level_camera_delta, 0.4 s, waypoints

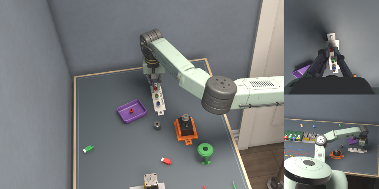R -38 1155 1105, 0 100 0, 100 0 -1, 12. Base. Camera 1190, -6 74 68, 100 8 0

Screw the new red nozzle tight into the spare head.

R505435490500495500488 B500500500
